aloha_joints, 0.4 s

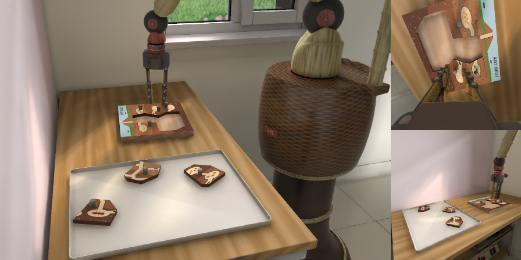R joints 38 22 36 91 1 30 -98, 467 -342 81, 2 0 -100, 85 -52 2, 31. Torso joints 249. Base. Camera 1025 872 594, -46 -77 -44, -86 51 1
[0.668, 0.384, 0.623, 1.583, 0.013, 0.532, -1.703, 0.24, 0.249, 0.000, 0.000, 0.000]

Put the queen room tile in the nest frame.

[0.521, 0.397, 0.603, 1.558, 0.003, 0.572, -1.365, 0.24, 0.249, 0.000, 0.000, 0.000]
